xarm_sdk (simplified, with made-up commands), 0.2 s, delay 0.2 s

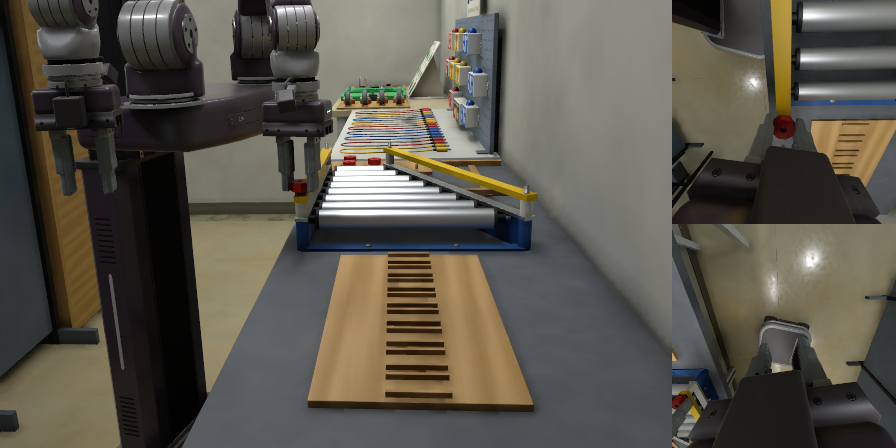R 101 -445 147, 0 0 -100, -92 -40 0, 40. L 304 -221 108, 0 0 -100, 100 4 0, 29. Base. Camera 674 -1123 325, -32 91 -28, 95 32 -3
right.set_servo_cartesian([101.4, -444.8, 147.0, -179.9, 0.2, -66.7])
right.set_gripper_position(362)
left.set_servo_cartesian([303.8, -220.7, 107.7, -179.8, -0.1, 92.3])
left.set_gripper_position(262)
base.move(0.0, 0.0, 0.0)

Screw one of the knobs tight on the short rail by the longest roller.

right.set_servo_cartesian([101.4, -444.8, 146.9, -179.9, 0.1, -66.7])
left.set_servo_cartesian([304.0, -220.7, 107.2, -179.9, -0.1, 92.2])
left.set_gripper_position(0)
base.move(0.1, 0.0, 0.0)
